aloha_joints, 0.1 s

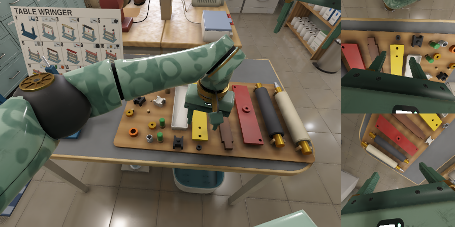R joints 145 62 -126 82 -113 121 -147, 499 -462 287, -1 -1 -100, 87 50 -1, 110. L joints 95 -22 -90 63 -131 109 19, 420 -183 101, 1 1 -100, 52 85 1, 63. Torso joints 266. Base. Head -15 51. Camera 170 -20 495, 61 -16 -78, -26 -97 0
[1.653, -0.377, -1.573, 1.107, -2.294, 1.906, 0.325, 0.58, 2.536, 1.077, -2.206, 1.423, -1.970, 2.109, -2.562, 1.00, 0.266, 0.000, 0.000, 0.000, -0.262, 0.891]

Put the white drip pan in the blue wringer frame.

[1.653, -0.380, -1.574, 1.098, -2.293, 1.905, 0.319, 0.58, 2.530, 1.074, -2.205, 1.416, -1.967, 2.106, -2.564, 1.00, 0.266, 0.003, -0.002, 0.005, -0.262, 0.891]
